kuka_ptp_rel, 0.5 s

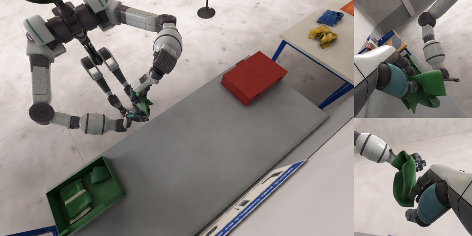R joints 93 33 -114 87 -92 -79 165, 786 22 1066, 71 69 13, -9 -9 99, 27, tips 22 35 153, 30 82 154, 6 82 155. L joints 107 33 -67 74 121 -85 -57, 771 70 1238, -2 -16 -99, 18 97 -16, 4, tips 24 -60 150, 30 -85 154, 5 -83 153. Torso joints 499. Base. Camera 1300 -29 1988, -38 20 -90, 60 80 -7

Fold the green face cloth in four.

R: PTP_REL {A1 -1.37, A2 -2.04, A3 1.92, A4 -3.03, A5 -1.80, A6 -4.83, A7 0.82}
R: GRIP(27.5)
L: PTP_REL {A1 1.71, A2 -0.26, A3 -0.76, A4 -0.94, A5 1.40, A6 -0.56, A7 0.41}
L: GRIP(0.0)
